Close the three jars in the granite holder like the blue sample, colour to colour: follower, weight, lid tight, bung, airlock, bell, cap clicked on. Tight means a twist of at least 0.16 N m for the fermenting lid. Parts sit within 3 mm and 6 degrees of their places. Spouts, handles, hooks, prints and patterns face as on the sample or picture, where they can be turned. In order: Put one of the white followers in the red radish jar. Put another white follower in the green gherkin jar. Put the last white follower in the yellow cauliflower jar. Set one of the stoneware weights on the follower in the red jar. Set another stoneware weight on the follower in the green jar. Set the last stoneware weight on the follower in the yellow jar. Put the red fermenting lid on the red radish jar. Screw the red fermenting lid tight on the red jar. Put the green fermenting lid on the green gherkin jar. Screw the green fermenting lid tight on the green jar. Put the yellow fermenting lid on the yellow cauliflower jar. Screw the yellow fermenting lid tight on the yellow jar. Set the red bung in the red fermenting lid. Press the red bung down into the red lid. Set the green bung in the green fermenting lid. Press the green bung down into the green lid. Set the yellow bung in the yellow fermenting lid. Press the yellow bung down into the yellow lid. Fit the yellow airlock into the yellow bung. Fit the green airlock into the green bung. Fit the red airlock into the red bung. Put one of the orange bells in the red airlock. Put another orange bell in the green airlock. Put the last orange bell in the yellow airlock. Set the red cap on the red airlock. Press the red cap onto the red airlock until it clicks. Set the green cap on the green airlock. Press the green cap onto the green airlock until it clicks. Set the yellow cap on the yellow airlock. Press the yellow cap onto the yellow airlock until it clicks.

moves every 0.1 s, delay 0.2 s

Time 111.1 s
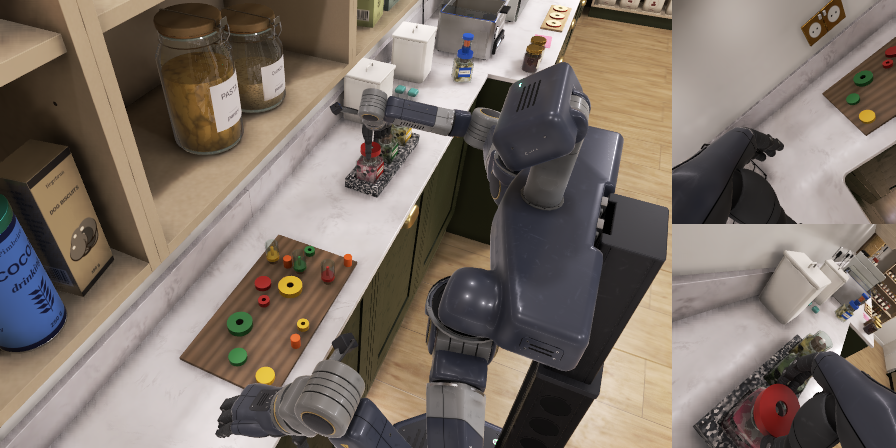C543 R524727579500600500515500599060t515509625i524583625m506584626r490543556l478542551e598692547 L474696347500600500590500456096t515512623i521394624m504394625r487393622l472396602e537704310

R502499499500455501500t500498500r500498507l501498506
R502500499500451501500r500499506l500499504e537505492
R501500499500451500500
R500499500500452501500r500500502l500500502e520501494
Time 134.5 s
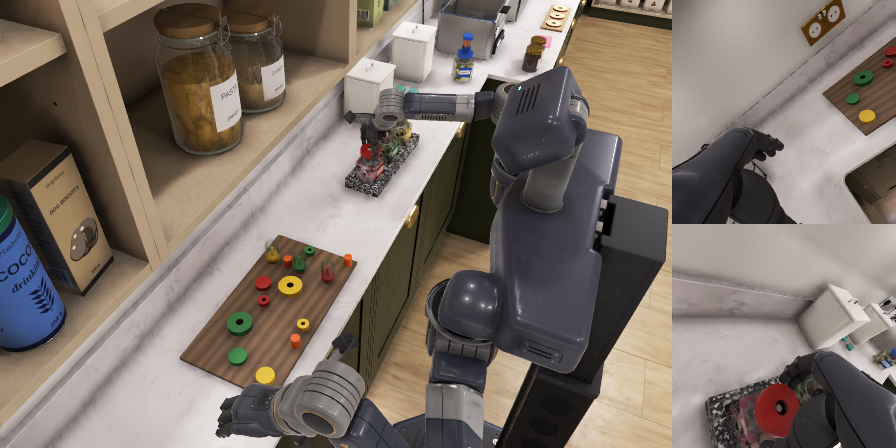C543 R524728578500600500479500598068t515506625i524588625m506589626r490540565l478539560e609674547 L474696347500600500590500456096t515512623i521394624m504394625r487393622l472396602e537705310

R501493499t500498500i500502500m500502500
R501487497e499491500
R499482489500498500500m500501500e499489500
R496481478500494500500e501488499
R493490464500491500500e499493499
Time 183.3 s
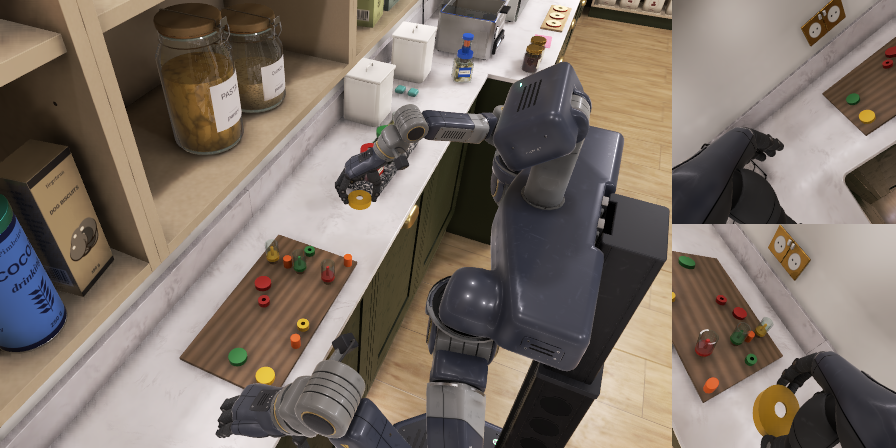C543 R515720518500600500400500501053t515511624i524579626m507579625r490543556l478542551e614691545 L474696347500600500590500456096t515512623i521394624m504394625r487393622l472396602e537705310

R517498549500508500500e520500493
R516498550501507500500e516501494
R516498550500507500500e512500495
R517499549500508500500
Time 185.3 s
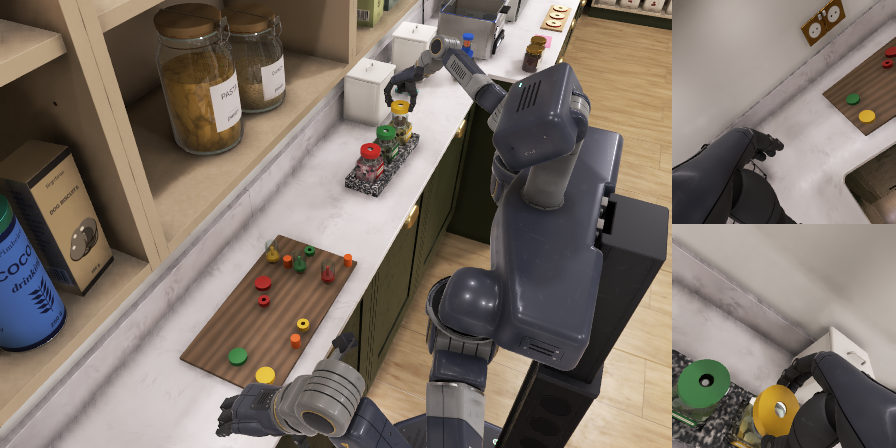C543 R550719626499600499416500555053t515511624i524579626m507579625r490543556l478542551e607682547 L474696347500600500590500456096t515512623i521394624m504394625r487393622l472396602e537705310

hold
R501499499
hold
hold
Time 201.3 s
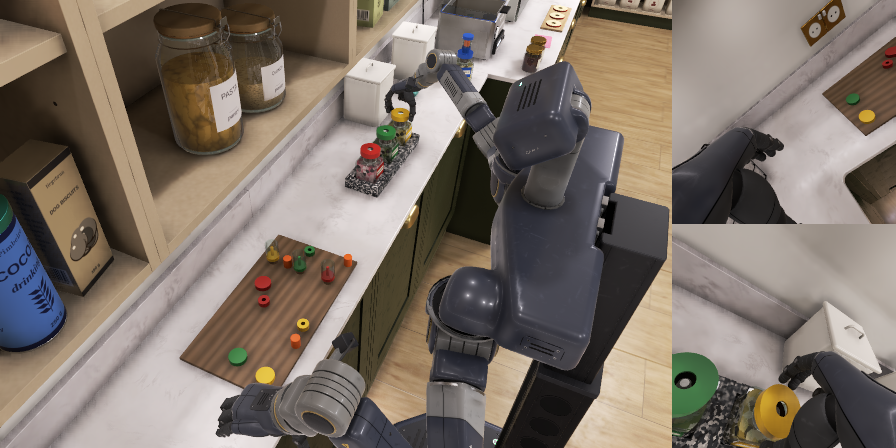C543 R550728627500600500420500560068t514505624i524588625m506588626r490540566l478539558e601695546 L474696347500600500590500456096t515512623i521394624m504394625r487393622l472396602e537705310

Rt500504500i500495500m500495500
Rt500504500i500495500m500495500
Rt500504500i500495500m500494500
R501499499500503500500t501502500i499499500m500498499
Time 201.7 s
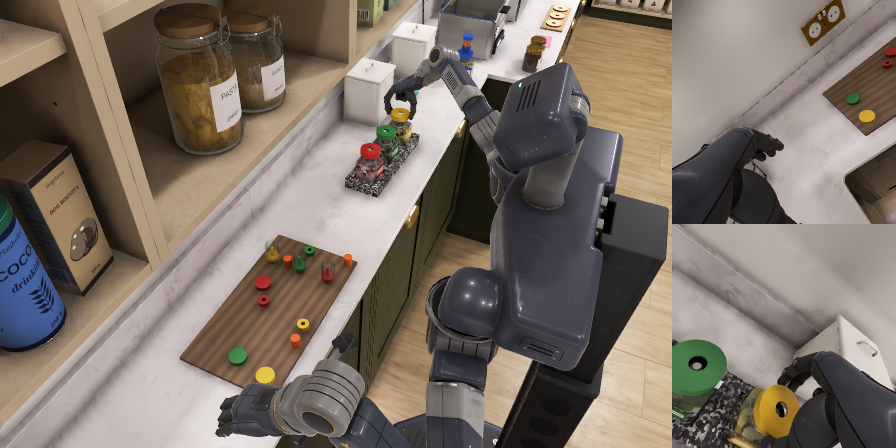C543 R550728627500600500415500553056t515510624i524581625m506582626r490540566l479539559e601694546 L474696347500600500590500456096t515512623i521394624m504394625r487393622l472396602e537705310

R501499499500512500500t501507500i499498500m500497499r500500498l500500499
R501500499500524500500t501512499i499496499m500495498r500500497l500500497
R501500499500536500500i500495500r500500497e506521493
R501499499500543500500t501512499i500493500m500493499r500500497l501500498
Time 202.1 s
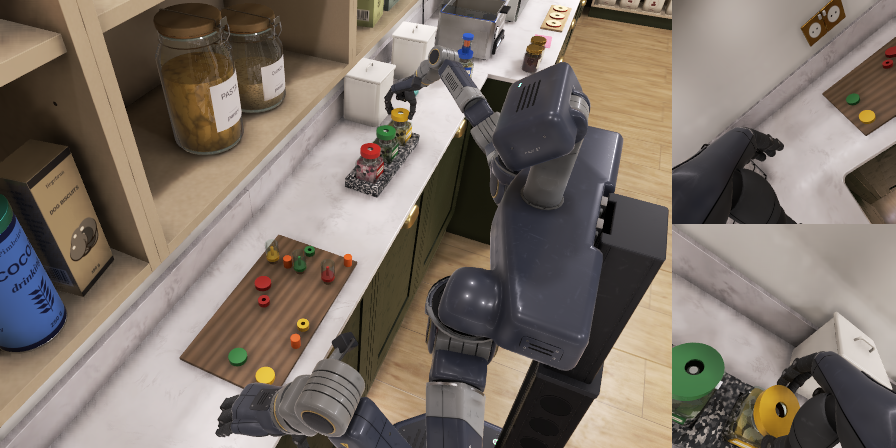C543 R550728627500600500427500568054t515511625i524580625m506581625r490540564l479540558e604698545 L474696347500600500590500456096t515512623i521394624m504394625r487393622l472396602e537705310

R501499499500547500500r500500497l501501498
R500500499500549500500i499493499m500492499r500500497l500501498
R500500499500550500500r500500497l500500498
R501499499500548500500r500500497l500500498
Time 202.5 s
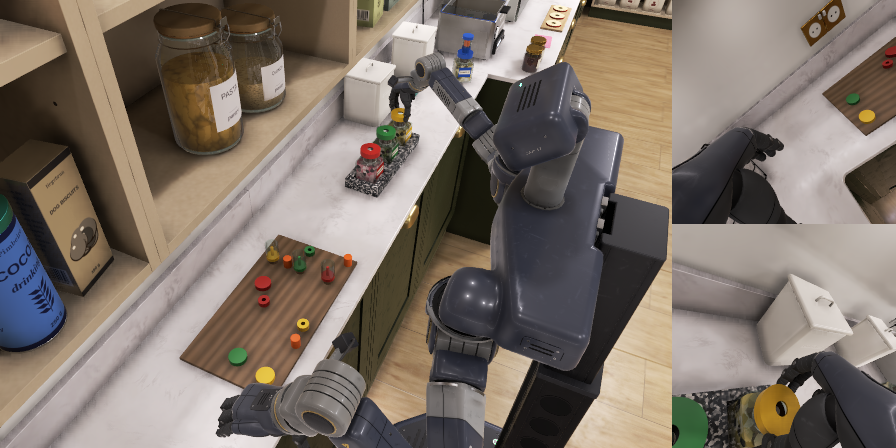C543 R550728627500600500479500598053t515512624i524580626m506581626r490540561l479540555e601703544 L474696347500600500590500456096t515512623i521394624m504394625r487393622l472396602e537705310

R500499499500540499500
R500499498500530499500r500501498l500501498
R501499498500516500500
R501499499500505500500
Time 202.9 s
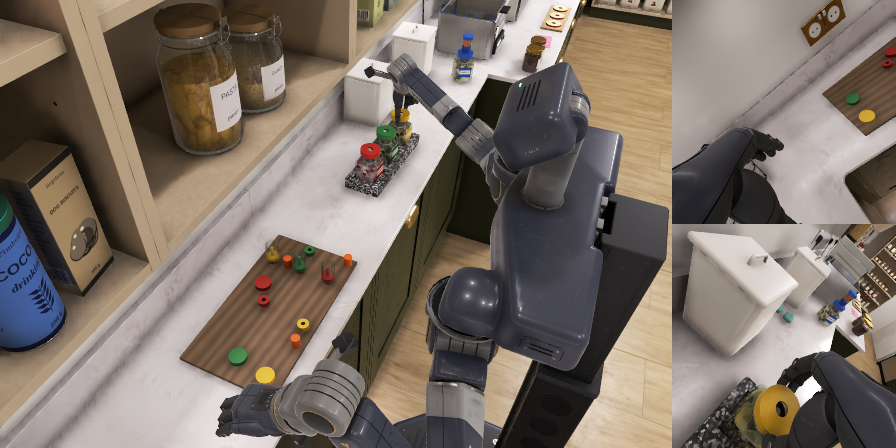C543 R550728627500600500543500590053t514512624i524580625m506581626r490540558l479540553e588697545 L474696347500600500590500456096t515512623i521394624m504394625r487393622l472396602e537705310

Rr499501499l500501499
hold
Rt501509499i499495499m500495499
Rt500503500i500498500m500498500r501500500l500499500
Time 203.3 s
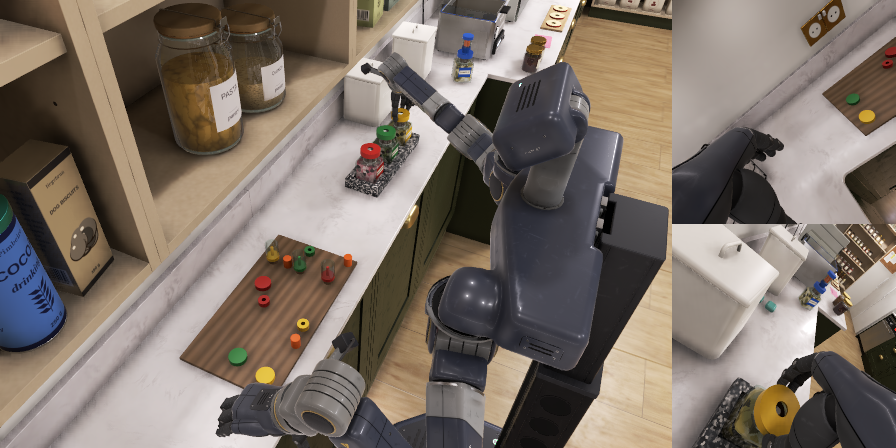C543 R550728627500600500551500586053t515512624i524580625m506581626r490541557l478542551e586696545 L474696347500600500590500456096t515512623i521394624m504394625r487393622l472396602e537705310

Rt500499500i500501500m500501500r501499501
Rt500498500i500502500m500502500
R501499499500498500500t500497500i500503500m500503500
R501499499500489500500t500496500i500504500m500504500
R501499499500477500500t500495500i500506500m500505500r499500503l500500501e523510499
R501500499500464501500r499499504l501499505
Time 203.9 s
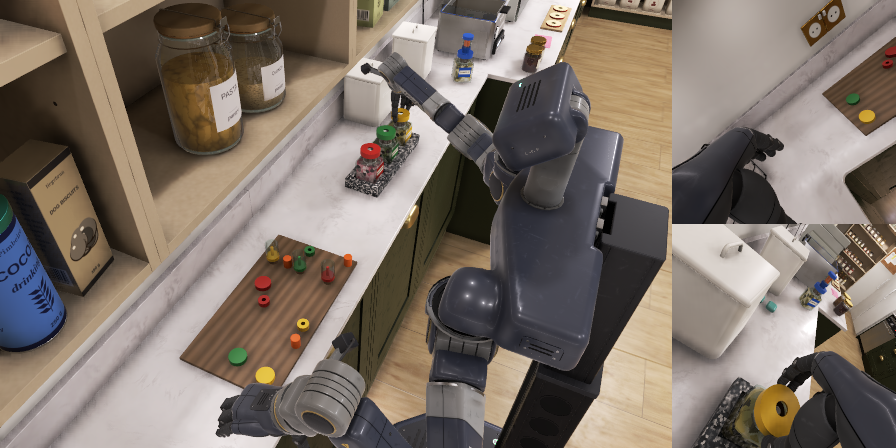C543 R550728627501600500547500588059t514509624i524583625m506584626r491540557l478541551e588697545 L474696347500600500590500456096t515512623i521394624m504394625r487393622l472396602e537705310

R501500499499455501500t501498500r500500507l501499504
R501500499499452500500r500501504
R501499500500451500500r500501503l500500502e519502498
R501499500501452501500r500500502
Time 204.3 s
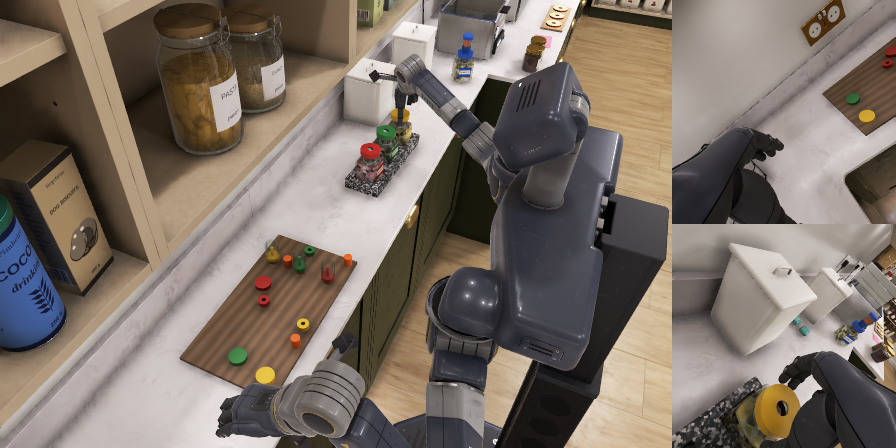C543 R550728627501600499492501600068t515505624i524588625m506588626r490540563l479540555e601703543 L474696347500600500590500456096t515512623i521394624m504394625r487393622l472396602e537705310

R501498500500454501500l500500502
R501498499500461501500l500500502e495480507
R500499499501470501500t500503500i500496500m500497500l500499503
R501500499501483500500t500505500i500495500m500495500
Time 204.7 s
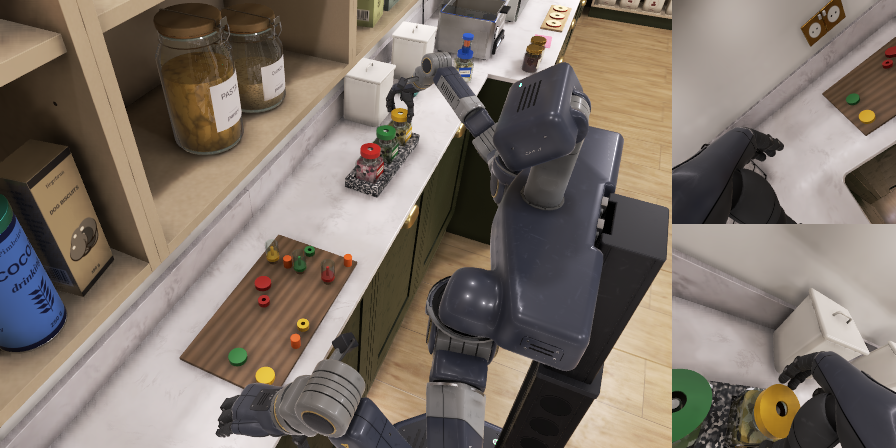C543 R550728627500600500424500565068t515505624i524588625m506588626r490540566l478540558e602698545 L474696347500600500590500456096t515512623i521394624m504394625r487393622l472396602e537705310

R501499499500494500500t500505500i500495500m500495500
Rt500505500i500495500m500495500
Rt500504500i500495500m500495500
Rt500499500i500495500m500494500
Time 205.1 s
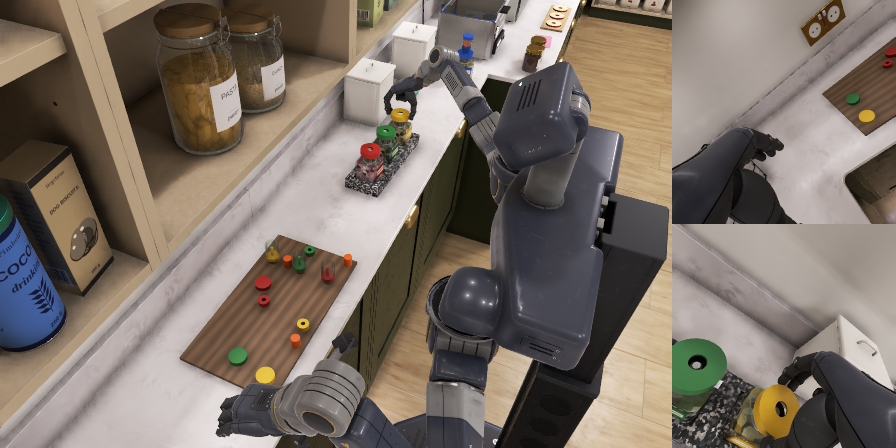C543 R550728627500600500415500553057t515510624i524582625m506582626r490540566l478539560e600694546 L474696347500600500590500456096t515512623i521394624m504394625r487393622l472396602e537705310

R501500499500501500500t500501500i500499500m500499499
R501500499500510500500t500506500i499498500m500498499r500500499l501500499
R501500498500522500500t501512500i499497500m500496499r500500497l501500497
R501500498500534500500t501513499i499495500m500495499e507522493
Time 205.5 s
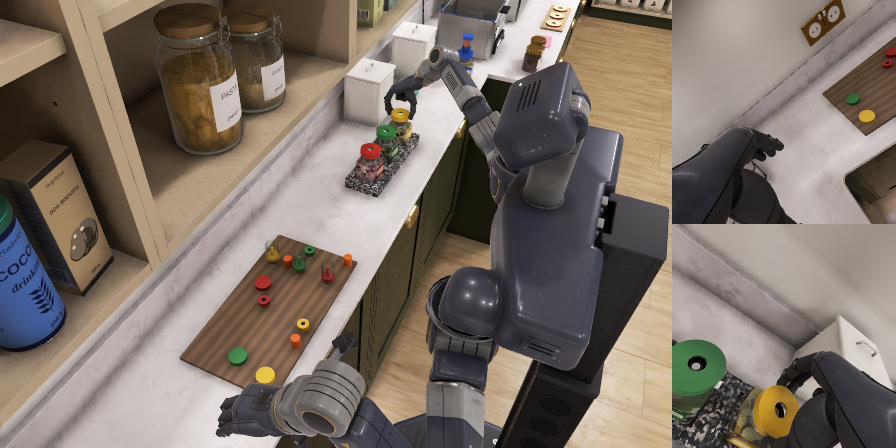C543 R550728627500600500417500555056t515509624i524580625m506581626r490540566l478539560e601696545 L474696347500600500590500456096t515512623i521394624m504394625r487393622l472396602e537705310

R501500499500543500500m500494499r500500497l501500497
R501500499500547500500i499493499m500492499r500500497l501500497
R500500499500548500500
R500500499500549500500r500500497l500500498
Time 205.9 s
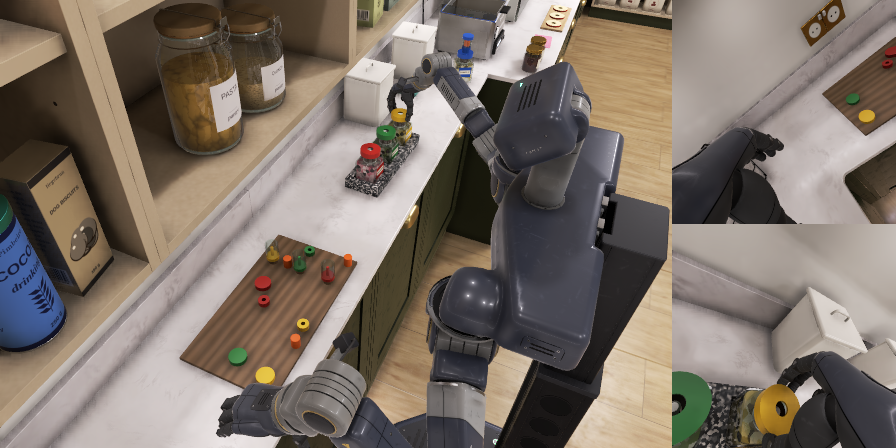C543 R550728627500600500467500594053t515513624i524581626m506581625r491540562l479539556e603703543 L474696347500600500590500456096t515512623i521394624m504394625r487393622l472396602e537705310

R500499499500549500500t502511499l500500498
R501499499500542500500r499501497l500500498
R501499499500532500500
R500499498500519500500l500501499
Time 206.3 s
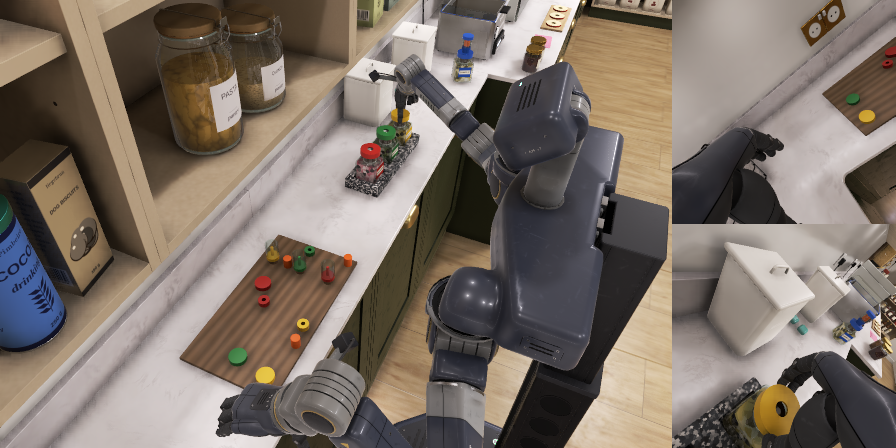C543 R550728627500600501529500596053t515512624i524580625m506581626r491540559l479539554e591700544 L474696347500600500590500456096t515512623i521394624m504394625r487393622l472396602e537705310

R500499498500507500500
Rr500501499l500501499
hold
Rt501510499i500494500m500494499l500501499
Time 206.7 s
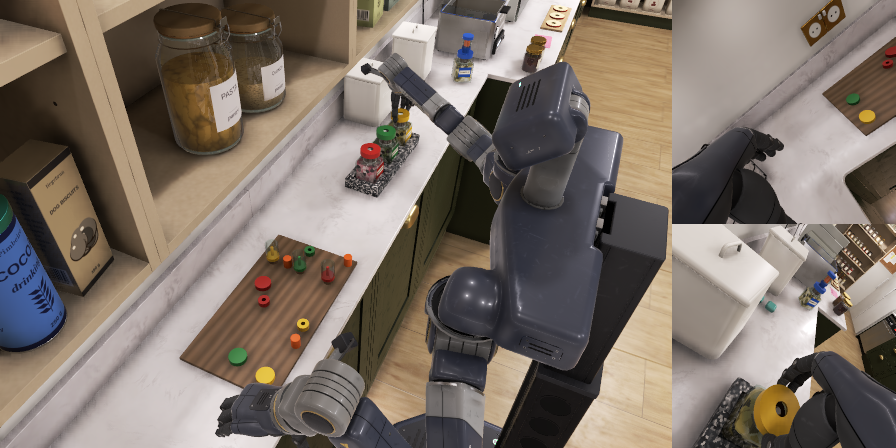C543 R550728627500600501551499586053t515512624i524580625m506580626r490541557l479540552e586697545 L474696347500600500590500456096t515512623i521394624m504394625r487393622l472396602e537705310

Rt500504500i500498500m500498500
Rt500499500i500501500m500501500r500499501l500499501
Rt500498500i500502500m500502500l500499501
Rt500497500i500503500m500502500
R501499499499491500500t500496500i500503500m500503500
R501499500499479500500t500495500i500505500m500506500r500500502l501500502e521508499
R502499500500467500500r500501504l501500503
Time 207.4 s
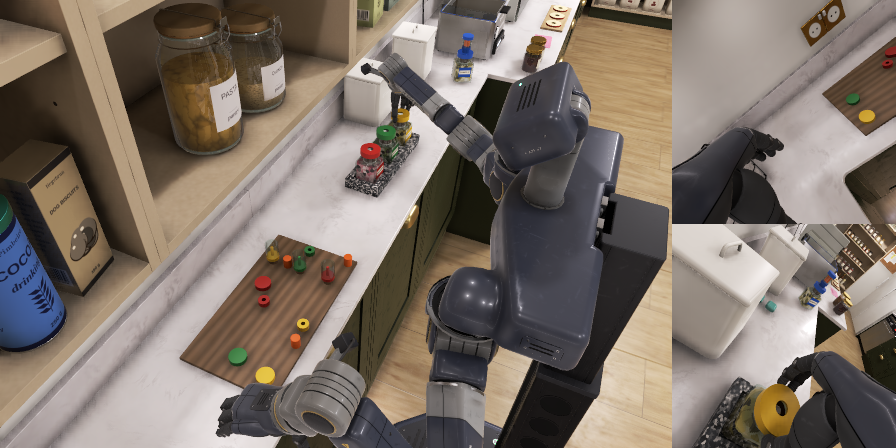C543 R550728627500600500549500587059t515510624i524583626m506584626r490540558l478540552e587698545 L474696347500600500590500456096t515512623i521394624m504394625r487393622l472396602e537705310

R502500499500457500500m500502500r500500504
R501500499500452501500r500500503
R501499500500451501500r500500502l500500502
R501499500500452500500r500500502e513495501
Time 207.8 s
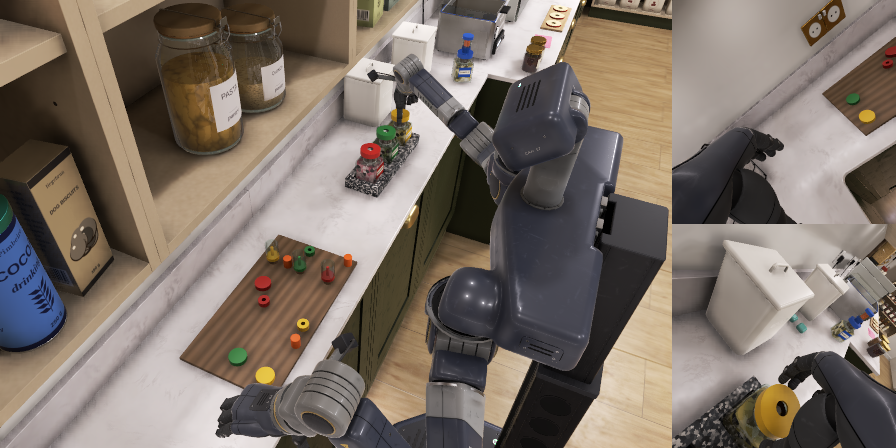C543 R550728627501600499496501600067t515506624i524588626m506589626r490540561l479540555e600704543 L474696347500600500590500456096t515512623i521394624m504394625r487393622l472396602e537705310

R501499500500453500500r500500502
R501499499500459501500r500500502l500500502
R500499499500467501500t500501500i499499500m500498500r500500503l501499503
R501499499501480500500t500505500i499495500m500495500r500500502
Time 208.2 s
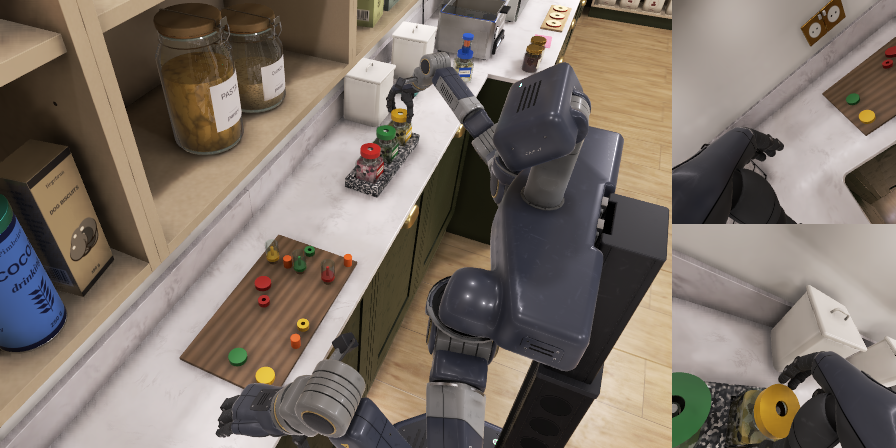C543 R550728627501600500431501572067t515505624i524588626m506588626r490540564l478540557e602699545 L474696347500600500590500456096t515512623i521394624m504394625r487393622l472396602e537705310

Rm500495499
R501499499500499500500t500505500i500496500m500495499
Rt500504500i500495500m500495500
Rt500504500m500495500
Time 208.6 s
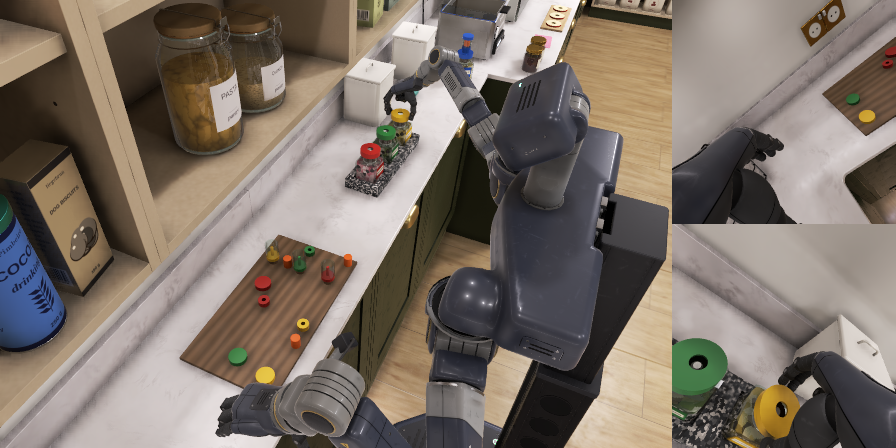C543 R550728627500600500415500553058t515510624i523583626m506583625r490540566l479539560e600696546 L474696347500600500590500456096t515512623i521394624m504394625r487393622l472396602e537705310

Rt500499500i500495500m500501500
R501499499500508500500t500504500i500499500m500499500
R501499499500519500500t500509499i500498499m500497499r500500498l500500498
R501500499500531500500t501513499i500496499m500494499r500500497e506522492
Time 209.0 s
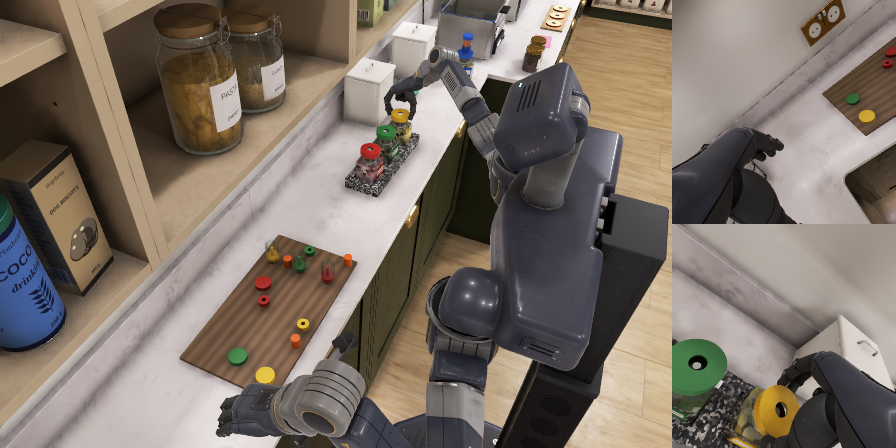C543 R550728627500600500418500557056t515510625i524580626m506582625r490540566l479539560e600697545 L474696347500600500590500456096t515512623i521394624m504394625r487393622l472396602e537705310

R501499499500541500500l501500497
R501499499500547500500t502512499i499493500m500493499r500500497
R500499499500549500500r500500497l501501497
R500499499500549500500r500500497
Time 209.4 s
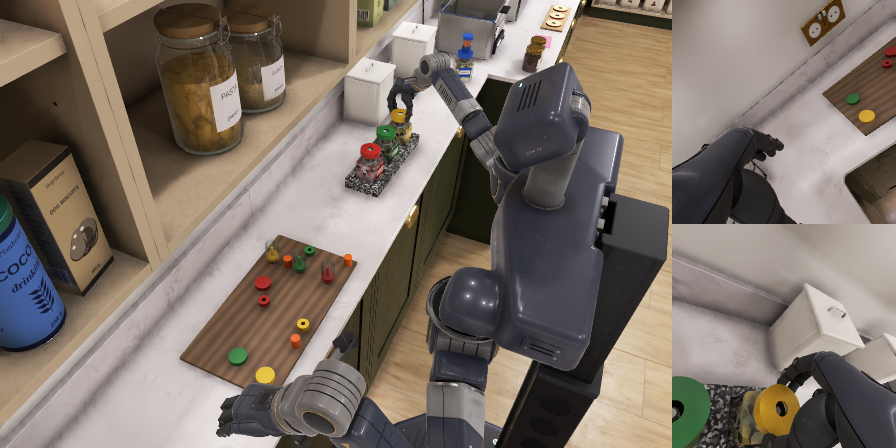C543 R550728627500600500472500596053t515512624i524580625m506581625r490540562l480539556e601705543 L474696347500600500590500456096t515512623i521394624m504394625r487393622l472396602e537705310

R500499499500549500500
R501499499500544500500r500500497l500500498
R501499499500534500500
R500498499500522500500
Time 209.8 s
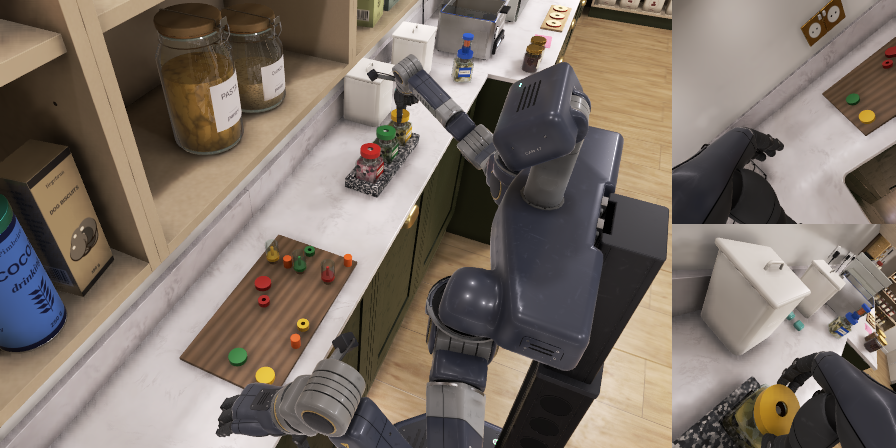C543 R550728627500600500533500594053t515512624i524580625m506581625r491540560l479540554e590701544 L474696347500600500590500456096t515512623i521394624m504394625r487393622l472396602e537705310

Rr499501498l500501498
R501498498
hold
Rr500501499
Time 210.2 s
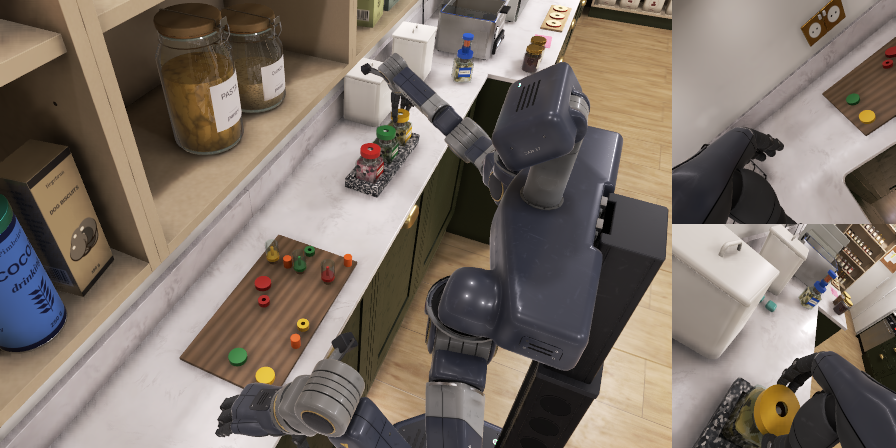C543 R550728627500600501551500586053t515512624i524580626m506581625r490541557l479541552e585698544 L474696347500600500590500456096t515512623i521394624m504394625r487393622l472396602e537705310

Rt500505500i499497500m500497500
R500499499t499500500i500501500m500501500r500500501
Rt500498500i500502500m500502500r500499501
Rt500497500i500503500m500503500
R501499499500493500500t500496500i500503500m500503500
R501499499500482500500t500495500i500506500m500505500r500500502l500499502
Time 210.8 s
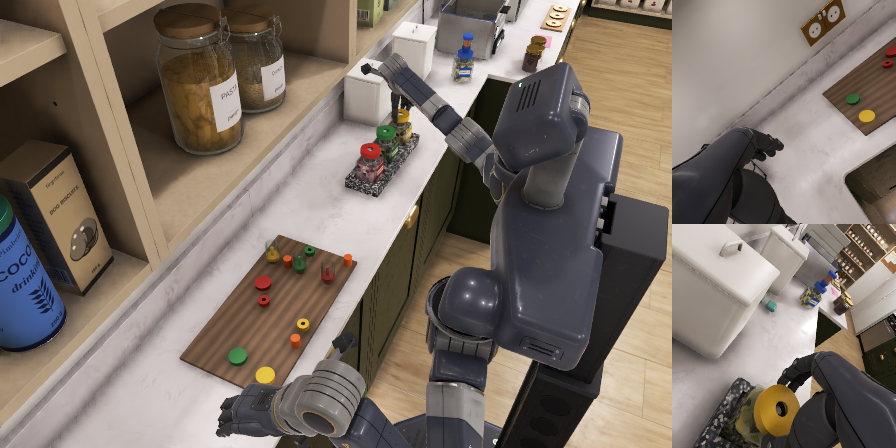C543 R550728627500600500551500586057t515510624i524582626m506583626r490541557l479541551e585698544 L474696347500600500590500456096t515512623i521394624m504394625r487393622l472396602e537705310

R502500499500469500500l500499505e528514498
R502500499499458500500i500503500r500501505
R502500499499453500500r500500504
R501500500500452501500l500500502
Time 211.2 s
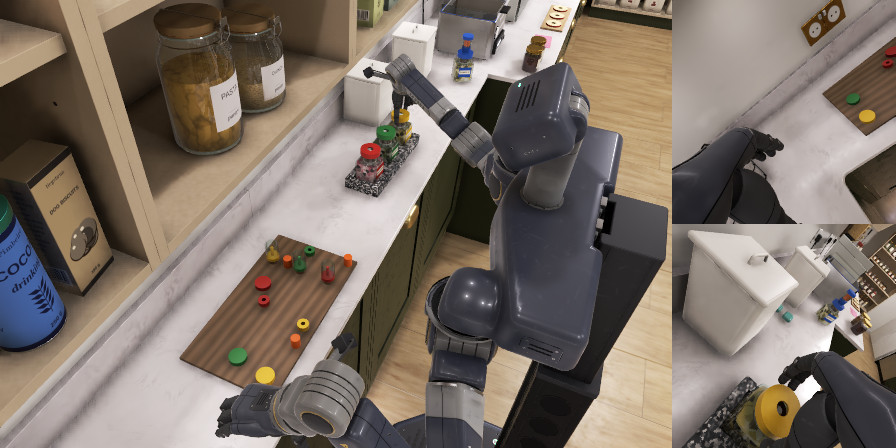C543 R550728627500600500517500599067t515506624i524588626m506588626r490541559l478540555e595703543 L474696347500600500590500456096t515512623i521394624m504394625r487393622l472396602e537705310

R501499500500452501500r500500502l500500502
R501499499500452500500r500500502
R500499499501457500500r500500502l500500502
R501499500501466501500r500500502
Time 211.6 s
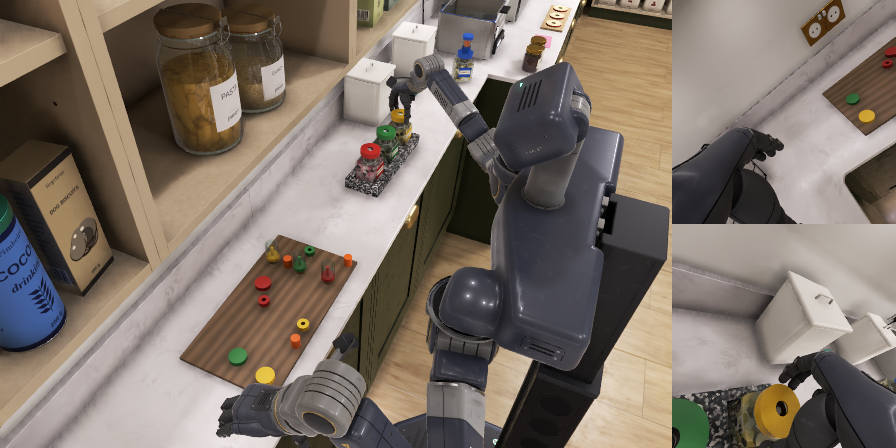C543 R550728627501600499447501585068t515505624i524588626m506588626r490541564l478540558e601703543 L474696347500600500590500456096t515512623i521394624m504394625r487393622l472396602e537705310

R501499499500478501500t500505500i500496500m500495500l501499501
R501499499500490500500
Rt500505500i500496500m500495500
Rt500504500i500496500m500495500
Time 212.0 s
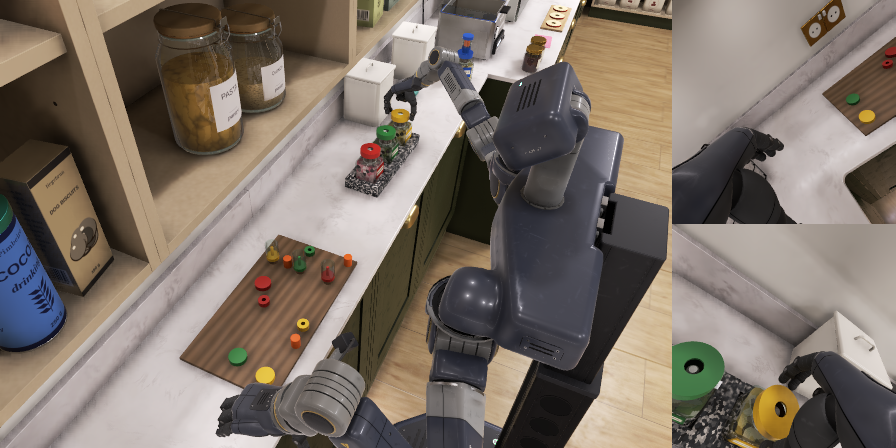C543 R550728627500600500415500553061t515509624i524585626m506584626r490541566l479539559e598696546 L474696347500600500590500456096t515512623i521394624m504394625r487393622l472396602e537705310

Rt500499500i500496500m500495500
Rt500499500i500495500m500495500
R501500499500506500500i500495500m500500499
R501500499500517500500t500501500i500500499m500499500e510513496
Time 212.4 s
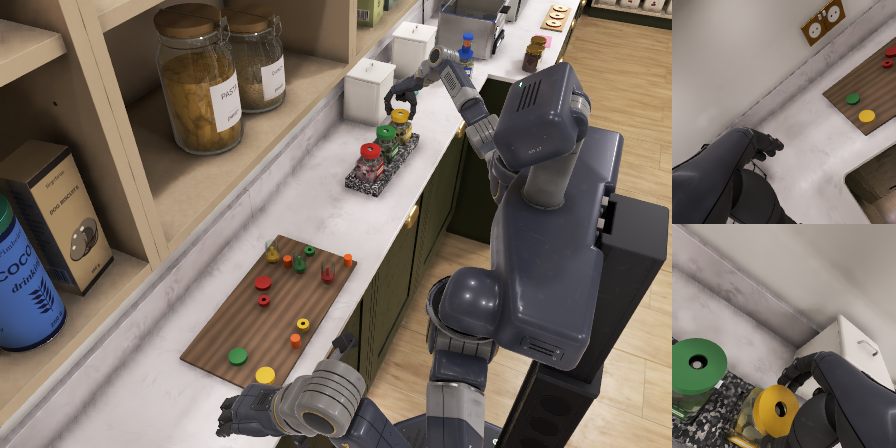C543 R550728627500600500415500553057t515509624i524582626m506581626r490541566l479539559e598696546 L474696347500600500590500456096t515512623i521394624m504394625r487393622l472396602e537705310

R502500499500529500500t501506500i499499499m500497499
R502499498500540500500t501510499i499497499m500494499r500500497l500500498
R501499499500546500500t501512499i499495500m500493499l501500497
R500499499500548500500t500510499i500494500r500500497
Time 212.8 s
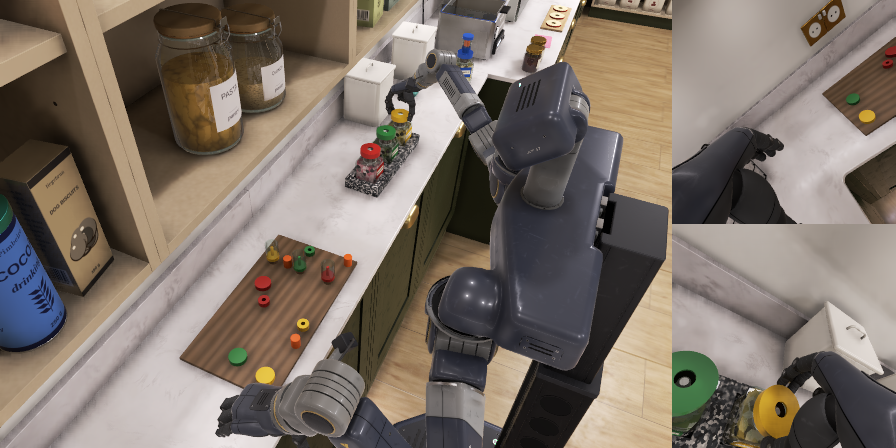C543 R550728627500600500437500578055t515511624i524581625m506581625r490541566l479539559e602704543 L474696347500600500590500456096t515512623i521394624m504394625r487393622l472396602e537705310

R500499499500549500500r500500497l501501497
R500499499500549500500
R501499499500545500500r500500497l500500498e470483505
R501499499500536500500t501509500r500500497l500500498
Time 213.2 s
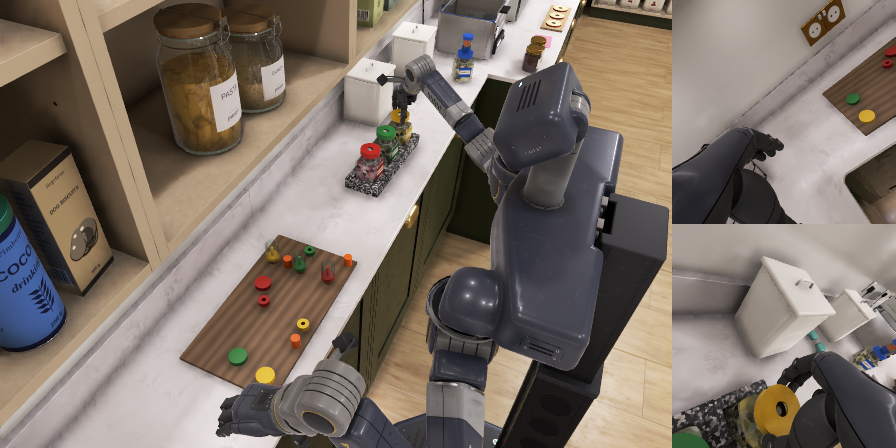C543 R550729627500600500505500600053t514512624i524580625m506581626r490541561l479539555e594703543 L474696347500600500590500456096t515512623i521394624m504394625r487393622l472396602e537705310

R501498498500525500500
R501498498500512500500r499501497l500501498
hold
hold
